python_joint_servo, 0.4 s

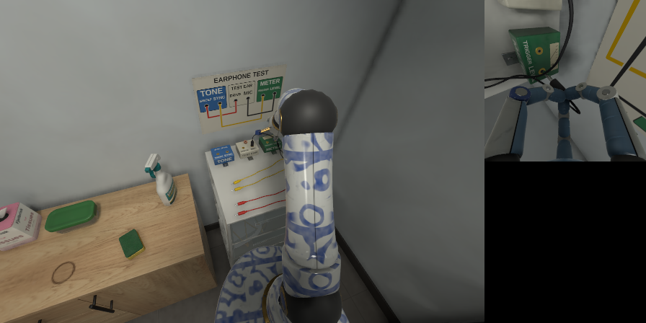R joints 2 35 -11 98 24 3 -11, 707 -129 115, 68 -18 -71, 66 -28 70, 1, tips 0 -8 130, 8 2 134, -8 2 133. Torso joints 550. Base. Head -9 48. Camera 18 139 693, 66 -10 -74, -16 -99 0
arm.servo_j([0.036, 0.611, -0.185, 1.711, 0.421, 0.058, -0.193])
arm.gripper.move(0.001)
arm.move_thumb(0.000, -0.008, 0.130)
arm.move_index(0.008, 0.002, 0.134)
arm.move_middle(-0.008, 0.002, 0.133)
torso.move(0.550)
base.move(0.000, 0.000, 0.000)
head.move(-0.156, 0.840)

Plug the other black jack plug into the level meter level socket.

arm.servo_j([0.154, 0.636, -0.013, 1.883, 0.251, -0.403, -0.274])
arm.gripper.move(0.000)
arm.move_thumb(0.000, -0.004, 0.128)
arm.move_index(-0.006, -0.003, 0.123)
arm.move_middle(0.005, -0.003, 0.123)
head.move(-0.159, 0.839)
